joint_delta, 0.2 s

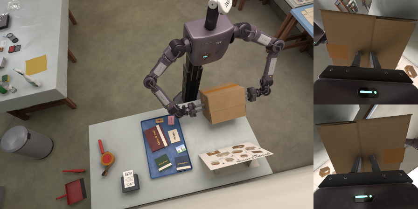R joints 18 53 -65 84 -26 58 64, 357 -91 170, 3 100 0, -68 2 74, 28. L joints 39 61 -97 72 9 79 88, 365 220 172, -3 -100 -1, 67 -2 -74, 27. Torso joints 919. Base. Camera 895 -491 1492, -46 3 -89, 26 96 -10

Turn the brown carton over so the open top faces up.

R515522465513546509355501 L512496468518568478376501 B500500500
